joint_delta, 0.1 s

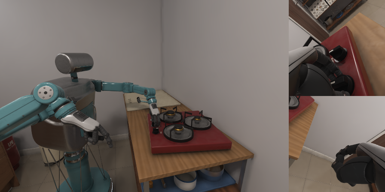R joints 124 102 -81 130 -97 85 -144, 403 -440 233, 0 0 -100, 99 -17 0, 0, tips 32 78 95, 29 110 121, 5 40 64. L joints 95 17 -82 70 91 -56 -17, 621 -1 80, 0 0 -100, -41 91 -1, 30, tips 14 -23 124, 21 -70 125, 4 -67 125. Torso joints 195. Base. Camera 626 -828 529, -7 95 -29, 100 6 -5

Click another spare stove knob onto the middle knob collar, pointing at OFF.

R500500499500500499500500t500500500i500500500m500500500 L500499500499499499501503t500502500i500498500m501498500
